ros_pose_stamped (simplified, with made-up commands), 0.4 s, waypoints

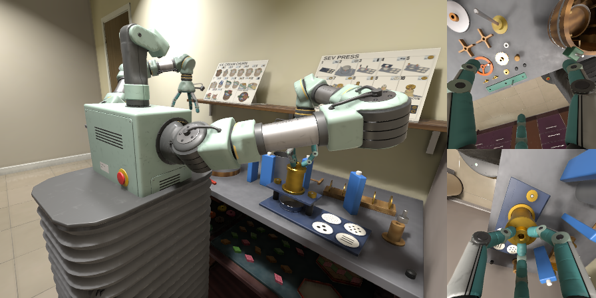R 376 -364 983, 0 0 -100, 96 -29 0, 23, tips 0 -19 146, 17 10 146, -17 11 146. L 501 308 1094, 0 0 -100, 0 -100 0, 142, tips 0 82 147, 71 -41 147, -71 -41 147. Base. Camera -304 -548 1213, 77 57 -28, 60 -80 4
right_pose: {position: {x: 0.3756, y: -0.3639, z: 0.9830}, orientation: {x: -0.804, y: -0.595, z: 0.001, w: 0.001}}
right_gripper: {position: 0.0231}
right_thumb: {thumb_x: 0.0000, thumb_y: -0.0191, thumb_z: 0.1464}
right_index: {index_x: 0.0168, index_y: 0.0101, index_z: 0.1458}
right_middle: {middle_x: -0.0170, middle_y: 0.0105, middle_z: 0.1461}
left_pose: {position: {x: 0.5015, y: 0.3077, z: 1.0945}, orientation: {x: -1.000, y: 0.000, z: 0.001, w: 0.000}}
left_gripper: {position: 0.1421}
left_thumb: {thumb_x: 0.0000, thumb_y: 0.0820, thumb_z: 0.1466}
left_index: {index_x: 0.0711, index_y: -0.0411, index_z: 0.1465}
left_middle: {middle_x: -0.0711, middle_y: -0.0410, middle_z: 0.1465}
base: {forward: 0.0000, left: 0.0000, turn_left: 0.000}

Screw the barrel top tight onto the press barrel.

right_pose: {position: {x: 0.3755, y: -0.3642, z: 0.9768}, orientation: {x: -0.970, y: -0.245, z: 0.000, w: 0.000}}
right_gripper: {position: 0.0079}
right_thumb: {thumb_x: 0.0000, thumb_y: -0.0059, thumb_z: 0.1408}
right_index: {index_x: 0.0031, index_y: 0.0021, index_z: 0.1388}
right_middle: {middle_x: -0.0033, middle_y: 0.0014, middle_z: 0.1388}
left_pose: {position: {x: 0.5015, y: 0.3079, z: 1.0944}, orientation: {x: -1.000, y: 0.000, z: 0.001, w: 0.000}}
